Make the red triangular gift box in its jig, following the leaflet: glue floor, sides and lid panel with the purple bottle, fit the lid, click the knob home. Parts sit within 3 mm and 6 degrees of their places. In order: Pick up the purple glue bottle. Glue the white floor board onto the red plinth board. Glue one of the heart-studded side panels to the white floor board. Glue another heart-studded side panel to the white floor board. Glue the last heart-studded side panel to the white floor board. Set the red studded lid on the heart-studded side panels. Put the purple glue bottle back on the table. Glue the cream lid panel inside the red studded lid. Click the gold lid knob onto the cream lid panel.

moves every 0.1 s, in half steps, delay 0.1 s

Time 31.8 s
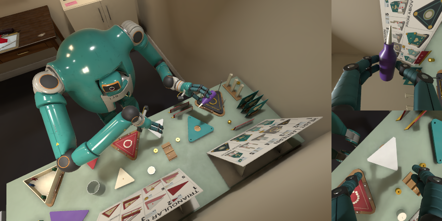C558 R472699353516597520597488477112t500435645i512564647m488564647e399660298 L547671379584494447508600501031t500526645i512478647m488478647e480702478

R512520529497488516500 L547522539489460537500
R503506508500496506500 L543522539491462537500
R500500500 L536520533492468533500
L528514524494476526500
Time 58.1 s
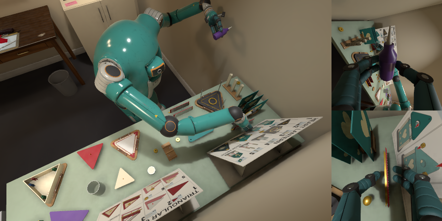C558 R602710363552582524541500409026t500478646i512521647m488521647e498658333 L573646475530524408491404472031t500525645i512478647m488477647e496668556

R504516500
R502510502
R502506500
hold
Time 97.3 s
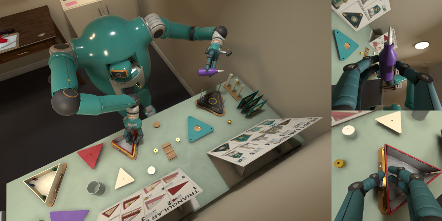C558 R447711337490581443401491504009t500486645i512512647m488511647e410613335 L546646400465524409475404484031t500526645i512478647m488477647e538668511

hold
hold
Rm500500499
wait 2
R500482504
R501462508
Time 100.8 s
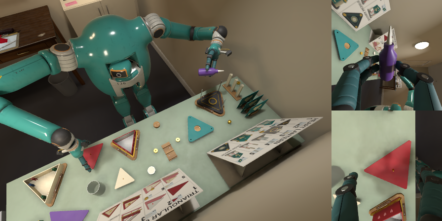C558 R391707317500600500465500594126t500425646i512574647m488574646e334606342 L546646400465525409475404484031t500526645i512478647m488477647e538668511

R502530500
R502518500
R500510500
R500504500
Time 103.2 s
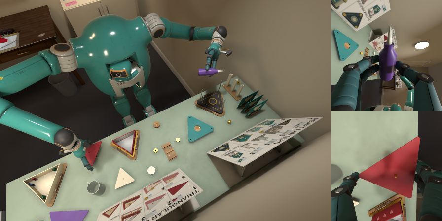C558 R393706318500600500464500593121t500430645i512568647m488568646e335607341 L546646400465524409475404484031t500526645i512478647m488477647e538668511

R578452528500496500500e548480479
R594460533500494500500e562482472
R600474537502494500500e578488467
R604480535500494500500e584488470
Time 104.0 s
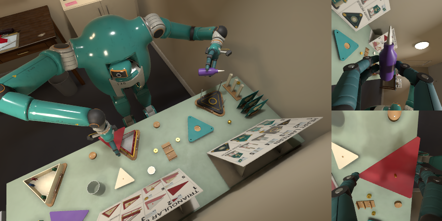C558 R431693331500600500457500590121t500430645i512568647m488568646e364600332 L546646400465525409475404484031t500526645i512478647m488477647e538668511

R582514530500494500500
R563512522
R535508513500498498500
hold
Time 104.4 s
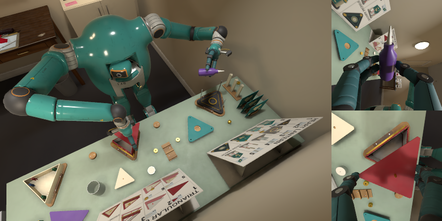C558 R449695338499600500453500589121t500430645i512568647m488568646e382604330 L546646400465525409475404483031t500526645i512478647m488477647e538668511

hold
hold
R488506495
R477512488e484498499
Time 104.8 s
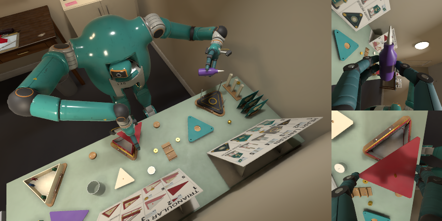C558 R450695338500600500453500588121t500430645i512568647m488568646e383604330 L546646400465525409475404484031t500526645i512478647m488477647e538668511

R469516484500498500500
R465518484
R467522486
R471524488
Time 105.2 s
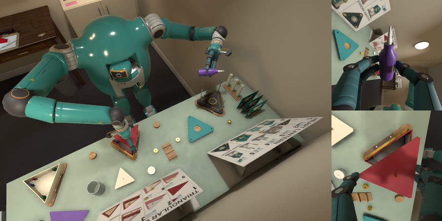C558 R444699335500600500452500588121t500430645i512568647m488568646e378605329 L546646400465524409475404484031t500526645i512478647m488477647e538668511

R481522491
R490518495
R496512498
R498508498
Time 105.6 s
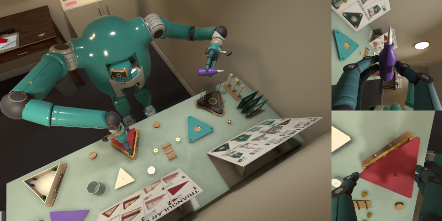C558 R440703333500600500452500588121t500430645i512568647m488568646e375607329 L546646400465524409475404484031t500526645i512478647m488477647e538668511

hold
hold
hold
R500504502
R500508502
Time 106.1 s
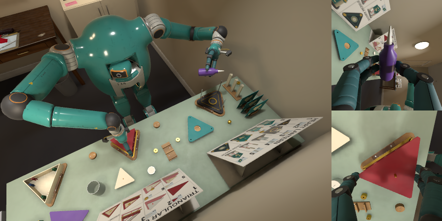C558 R440704333500600500452500588121t500430645i512568647m488568646e375608329 L546646400465524409475404484031t500526645i512478647m488477647e538668511

R500510502
R502508500
R502506500
R500502500
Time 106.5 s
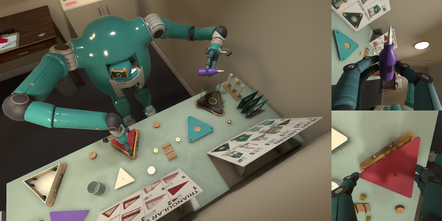C558 R440706334500600500452500588121t500430645i512568647m488568646e375609329 L546646400465525409475404484031t500526645i512478647m488477647e538668511

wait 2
Rt500502501i500498501m500498501
Rt500501500i500500501m500501500
Rt500499500i500502500m500502500
Rt500497500i500503500m500503500
Rt500496500i500503500m500503500
Ri500504500m500503500
Ri500502500m500502500
hold
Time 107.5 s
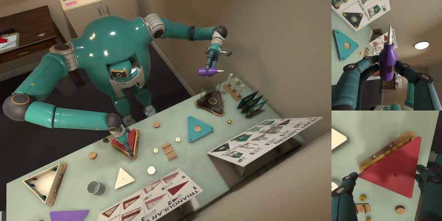C558 R440706334500600500452500588126t500425645i512574646m488574646e376609328 L546646400465524409475404484031t500526645i512478647m488477647e538668511

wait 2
R500482500 L483510481509500509500
R500464500498500500500 L465520461519500517500
R498452496494498500500 L450526446527498522500
R493450491490494499500e485464511 L440532438530498526500
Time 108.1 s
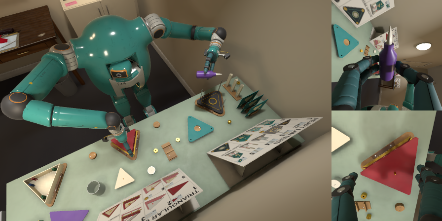C558 R440703333500600499452501588126t500425645i512574646m488574646e374607329 L542648396464528411481404477031t500526645i512478647m488477647e540665510

R487456481480488497500e479462513 L431534433532498530500
R482468473472482496500 L424534435532498530500
R474480464466476500500 L420534436532498528500
R469482454464472503500 L420532440532498528500e542456423
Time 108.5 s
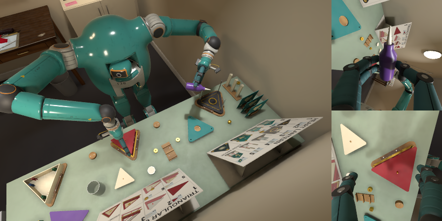C558 R437694329503599486445514582126t500425645i512574646m488574646e370600331 L528656382458540419501410456031t500526645i512478647m488477647e550652501

R466484445467466512500 L418532442532498528500e534480414
R462486439471464520500 L416532444530498528500e523504403
R459484433476462526500 L413530450530498528500i500510497m500510497e513522403
R459482429482460529500 L409532455530498528500
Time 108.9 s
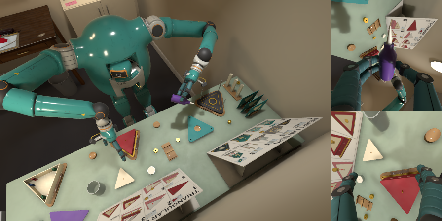C558 R430690317502593463426526562126t500425645i512574646m488574646e365597333 L510663370450548428519425437031t500526645i512478647m488477647e558647483

R457484427484458531500 L406534463530498526500
R455482427484456529500 L404530467530498526500
R455482429486456527500e471488512 L404532471530498528500
R457482433486458525500 L404532471530498528500
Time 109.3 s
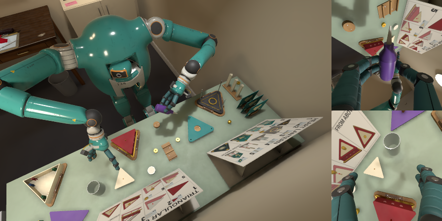C558 R421686302497587451406514532126t500425645i512574646m488574646e360595335 L490670362440552439533447422031t500526645i512478647m488478647e557655463

R464484441487464519500 L406534467530498528500
R471490456491470515500 L408534461530498528500
R484494475493484510500 L413534458532498526500
L419532456530498526500
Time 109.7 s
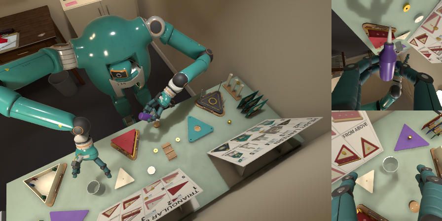C558 R413683289498583444400501504126t500425645i512574646m488574646e353594337 L469677355430551449543473414031t500526645i512478647m488478647e549665445

R500500500500500500500 L431528461524500524500
L448524468519500517500
L471512482511498509500
hold
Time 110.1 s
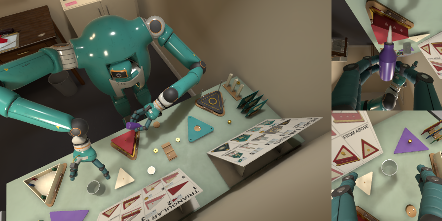C558 R412683288498582443400500502126t500425645i512574646m488574646e352594337 L454684347422547459546498411031t500526645i512478647m488478647e539672432

L500500500
hold
L498500500
L483504491
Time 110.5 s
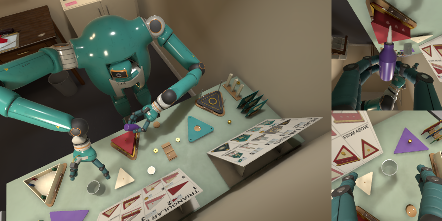C558 R412683288498582443400500503126t500425645i512574646m488574646e353594337 L452684346422547459547500412031t500526645i512478647m488478647e538672431

L465508480
L450512470
L442514466
L440518466
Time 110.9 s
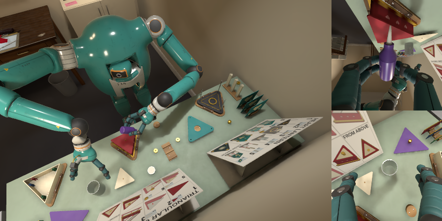C558 R412683288498582443400500503126t500425645i512574646m488574646e353594337 L446686342422547459546500411031t500526645i512478647m488478647e534673425

L446518468
L458518477
L471518486
L482518499
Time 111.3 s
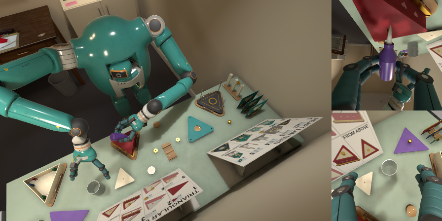C558 R412683288498582443400500503126t500425645i512574646m488574646e353594337 L434690336422547459546500411031t500526645i512478647m488478647e525675417

L487514509500500502500
L483506517
L477502516
L471502510
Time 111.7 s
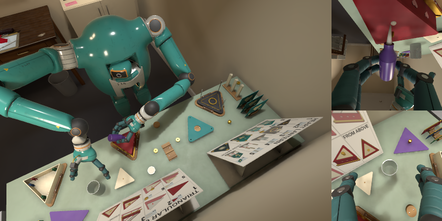C558 R412683288498582443400500503126t500425645i512574646m488574646e353594337 L431693337422547459546500411031t500526645i512478647m488478647e523677418

L470502500
L473500490
L477498482
L484498477
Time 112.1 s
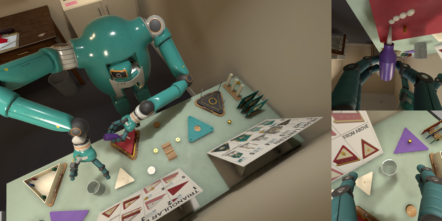C558 R412683288498582443400500503126t500425645i512574646m488574646e352594337 L424693337422547459546500411031t500526645i512478647m488478647e519678416

L490500471
L500500470
L510498471
L520498475
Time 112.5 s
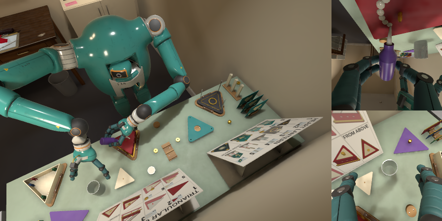C558 R412683288498582443400500503126t500425645i512574646m488574646e353594337 L422693331422547459546500411031t500526645i512478647m488478647e516677412

L525500484
L531500492
L530500500
L527500510
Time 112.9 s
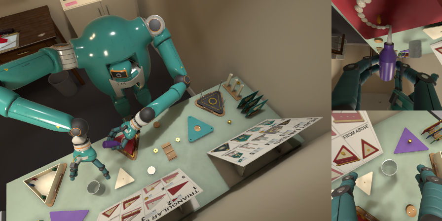C558 R412683288498582443400500503126t500425645i512574646m488574646e353594337 L427693328422547459546500411031t500526645i512478647m488478647e517675411

L525500520
L516500525
L508500529
L498500530
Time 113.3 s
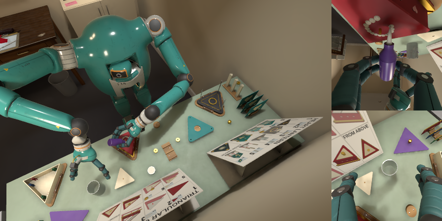C558 R412683288498582443400500503126t500425645i512574646m488574646e352594337 L432693331422547459546500411031t500526645i512478647m488478647e521676415

L490500527
L482496523
L483492519
L493484514
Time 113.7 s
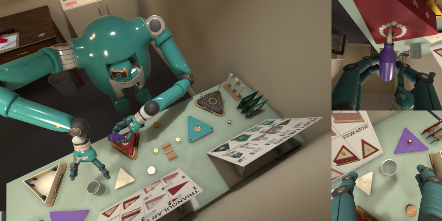C558 R412683288498582443400500503126t500425645i512574646m488574646e352594337 L431692337422547459547500411031t500526645i512478647m488478647e523678418

L509480511
L535476514
L559478518
L575480523
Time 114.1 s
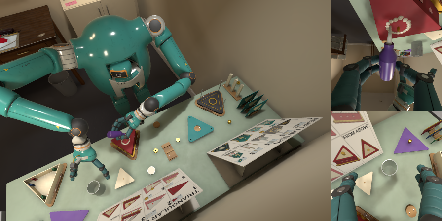C558 R412683288498582443400500503126t500425645i512574646m488574646e352594337 L433688340422547459546500411031t500526645i512478647m488478647e526676419

L576484525
L569486523
L555490516
L531492508
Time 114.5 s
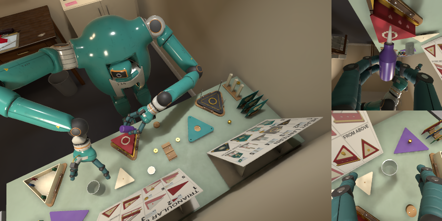C558 R412683288498582443400500502126t500425645i512574646m488574646e352594337 L448685345422547459547500412031t500526645i512478647m488478647e536674428

hold
L500500500
hold
hold
hold
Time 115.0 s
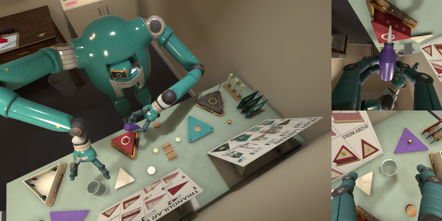C558 R412683288498582443400500503126t500425645i512574646m488574646e352594337 L452684346421547459546500411031t500526645i512478647m488478647e538673431

L513490493505496510500
L525480486510492525500
L535474482516488535500
L540470479519486543500
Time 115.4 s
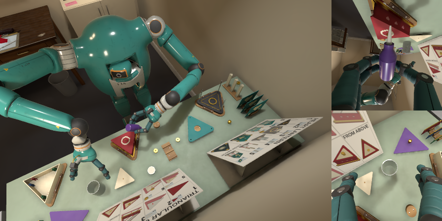C558 R412683288498582443400500503126t500425645i512574646m488574646e352594337 L456681344418539458549511414031t500526645i512478647m488478647e538674432

L544464477523486548500
L544464475523486550500
L544468475523484550500
L544476475523484550500
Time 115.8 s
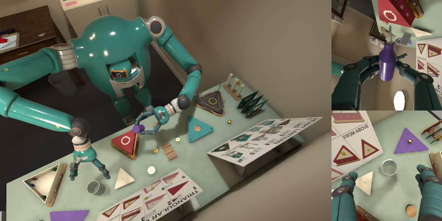C558 R412683288498582443400500503126t500425645i512574646m488574646e352594337 L465673339413517454549542423031t500526645i512478647m488478647e536679436

L544482477523484548500
L542488477523484548500
L542492475523484550500
L544496475523484550500
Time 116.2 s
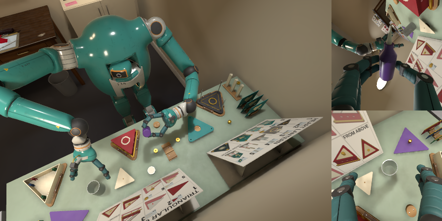C558 R412683288498582443400500503126t500425645i512574646m488574646e352594337 L474669333417495444537570439031t500526645i512478647m488478647e531685438

L542496477523484550500
L542498477523484548500
L542496477521484548500
L542496477523484550500
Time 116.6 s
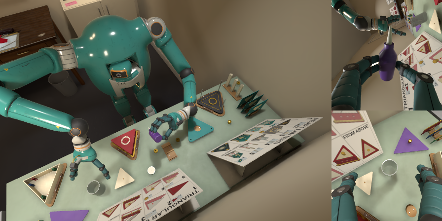C558 R412683288498582443400500503126t500425645i512574646m488574646e352594337 L484668328430477432514588455031t500526645i512478647m488478647e526691441

L542496477523484550500
L542498477523484550500
L540500477523484548500
L540502477523484548500
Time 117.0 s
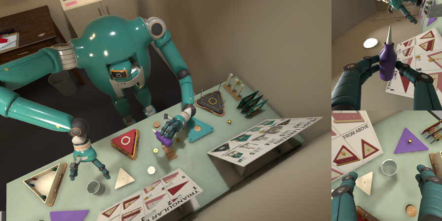C558 R412683288498582443400500503126t500425645i512574646m488574646e352594337 L494667323449467420485594471031t500526645i512478647m488478647e521694443

L540504477521484550500
L540504475523484550500
L540504475523484548500
L542502477523484548500
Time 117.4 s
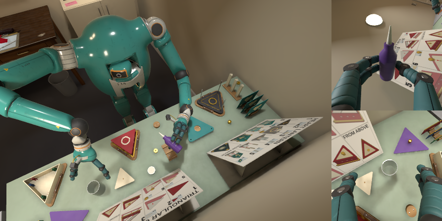C558 R412683288498582443400500503126t500425645i512574646m488574646e352594337 L503668317471467410454587483031t500526645i512478647m488478647e518696443

L542504477523484550500
L540504475523484550500
L540510475523484548500
L542516475523484548500
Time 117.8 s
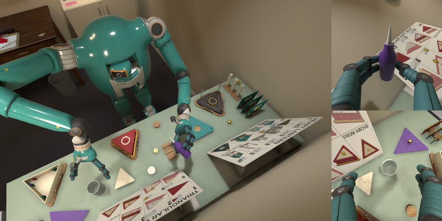C558 R412683288498582443400500503126t500425645i512574646m488574646e353594337 L512670311493477403427567489031t500526645i512478647m488478647e519695442

L542532475523484548500
L540546475523484548500e497490480
L542560475523484550500
L542566475523484550500
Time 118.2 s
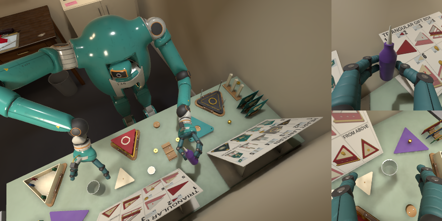C558 R412683288498582443400500503126t500425645i512574646m488574646e353594337 L522678306510494401409539488031t500526645i512478647m488478647e520693438

L542574475523484548500
L540568475521486544500
L534558478519488537500
L527546484516490531500
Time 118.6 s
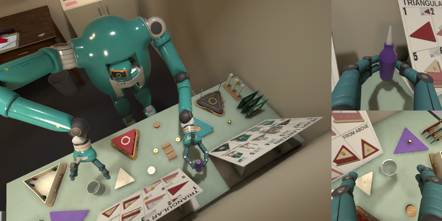C558 R412683288498582443400500503126t500425645i512574646m488574646e353594337 L531694301520516403402508482031t500526645i512478647m488478647e518691432

L515524491
L506508498502498506500
L500500500
hold
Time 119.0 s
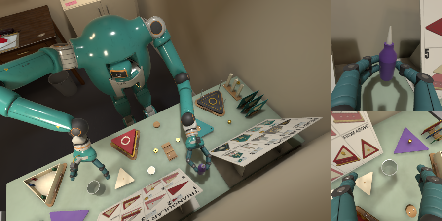C558 R412683288498582443400500503126t500425645i512574646m488574646e353594337 L533699299521523405402498478031t500526645i512478647m488478647e518689429

L500500498502500498500
L502512494
L503522488e497496488
L503532484e491496483
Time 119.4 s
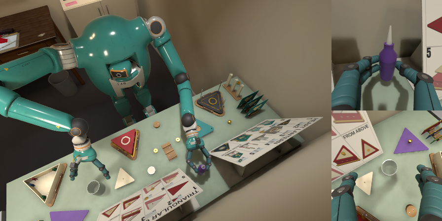C558 R412683288498582443400500503126t500425645i512574646m488574646e353594337 L534700298521523405402499478031t500526645i512478647m488478647e518689428

L503534482e485496481
L503532484e483496481
L503530488e487498485
L500524494
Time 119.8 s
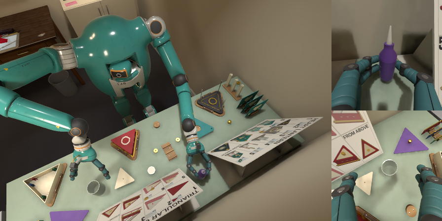C558 R412683288498582443400500503126t500425645i512574646m488574646e353594337 L534707295521523405402499478031t500526645i512478647m488478647e515688425

L500518498
L500512498
L500512500
hold
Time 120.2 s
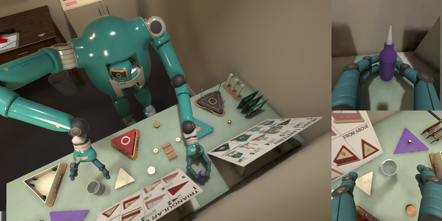C558 R412683288498582443400500503126t500425645i512574646m488574646e353594337 L534711294521523405402499478031t500526645i512478647m488478647e513688423

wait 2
Lt500494499i500505499m500505499
Lt500500501i500501500m500501500
Lt500501500i500498500m500498500
Lt500502500i500497500m500497500
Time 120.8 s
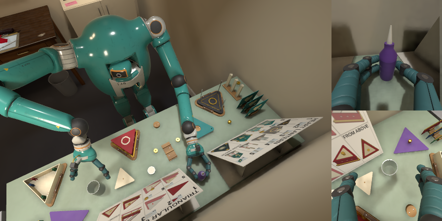C558 R412683288498582443400500503126t500425645i512574646m488574646e353594337 L534711294521523405402499478032t500527646i512478647m488477647e513688423

Lt500503499i500496500m500496500
Lt500508500i500490500m500491500
Lt500509500i500489500m500489500
Lt500506500
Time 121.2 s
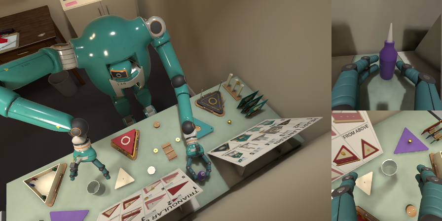C558 R412683288498582443400500503126t500425645i512574646m488574646e353594337 L534712294521523405402499478042t500531646i512473647m488472647e513689423

hold
hold
hold
hold
R506504498502512496500t500510500i500491500m500491500 L499494512
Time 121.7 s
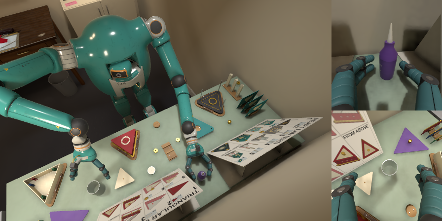C558 R412683288498582443400500503126t500425645i512574646m488574646e353594337 L534712294521523405402499478056t500537646i512465647m488464647e513689423

R512508499505526490500t500513500i500488500m500487500 L496486526
R516512499505536486500t500512500i500489500m500488500 L491480537
R520514499507544486500t500505501i500501500m500500501 L489472545
R520516499507550484500i500498501m500498501 L488466553
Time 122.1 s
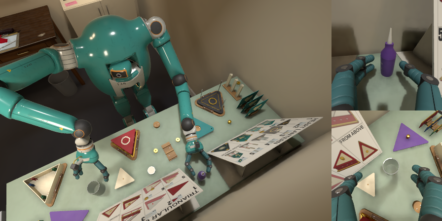C558 R414684288494584445402506519108t500437645i512562647m488562647e357595335 L533709299521523405402499478056t500537646i512465647m488464647e515691429

R522516500507550482500t500497500i500497500m500496500 L492462558502498500500
R520516499509550483500t500501499i500496499m500497499 L502462562506496502500e532504552
R520514497509550485500t500503499i500497499m500497499 L511462567512494505500e543494551
R522514498507550484500t500502500i500499500m500499500 L525466574519492509500
